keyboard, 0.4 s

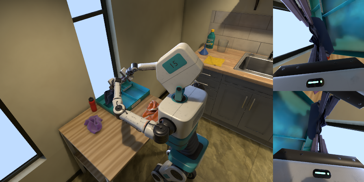R -233 902 1292, -64 74 22, -67 -68 31, 5. L -301 926 1216, -39 73 56, 51 67 -53, 9. Base. Camera 1132, -4 62 79, 100 7 0

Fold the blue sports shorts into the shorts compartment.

R> a1 f30 s1 x1 L> a1 f30 s2 k1 x4
